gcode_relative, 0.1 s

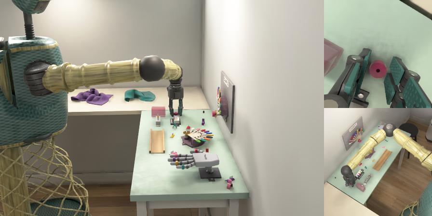R 780 -125 18, 0 0 -100, 98 -18 0, 34. Camera -6 -1924 677, 35 89 -31, 93 -37 -2

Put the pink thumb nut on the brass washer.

G91 G1 X0.2 Y-0.4 Z-0.7
